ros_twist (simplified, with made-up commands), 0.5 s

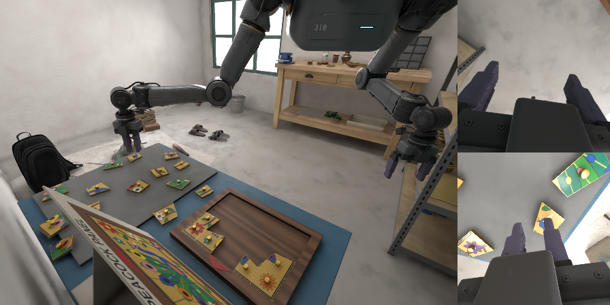R 183 -743 74, 0 1 -100, 5 -100 -1, 29. L 200 276 53, 0 0 -100, 0 -100 0, 94. Base. Camera 901 -246 496, -86 -12 -49, -14 99 0

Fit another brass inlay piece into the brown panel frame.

right_twist: {linear: {x: -0.028, y: -0.035, z: -0.007}, angular: {x: 0.01, y: 0.00, z: 0.14}}
right_gripper: {position: 0.029}
left_twist: {linear: {x: 0.000, y: 0.000, z: 0.000}, angular: {x: 0.00, y: 0.00, z: 0.00}}
left_gripper: {position: 0.094}
cmd_vel: {linear: {x: 0.000, y: 0.000}, angular: {z: 0.000}}
